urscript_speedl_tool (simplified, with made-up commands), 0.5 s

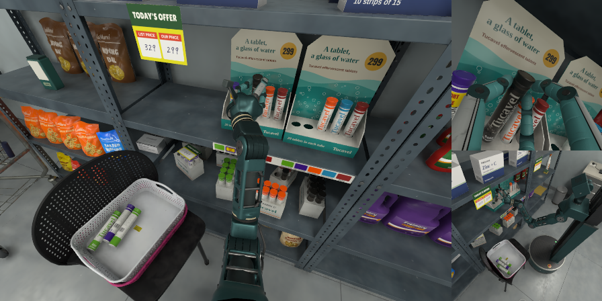R 107 267 590, 46 -22 86, 88 2 -47, 26, tips 0 -33 158, 15 9 153, -12 7 153. Base. Head 9 43. Camera 851, 0 68 74, 100 0 0

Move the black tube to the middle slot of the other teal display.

speedl(in_tool([-0.008, -0.002, -0.001, 0.00, 0.11, -0.02]), a=5)
rq_move(236)
set_thumb([0.000, 0.000, 0.000])
set_index([0.000, 0.000, 0.000])
set_middle([0.000, 0.000, 0.000])
set_base([0.000, 0.000, 0.000])
set_head([0.00, 0.00])
